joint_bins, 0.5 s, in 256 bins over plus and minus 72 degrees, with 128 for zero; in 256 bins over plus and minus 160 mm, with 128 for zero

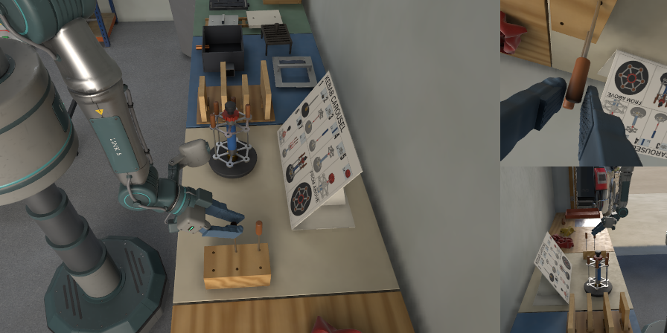R joints 57 71 106 -38 -49 4, 464 -458 206, 73 -28 -62, 36 93 1, 21. Torso joints 531. Base. Camera 281 -894 944, 29 59 -75, 90 -44 1

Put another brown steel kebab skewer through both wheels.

128 126 130 128 128 129 1 128 128 128 128
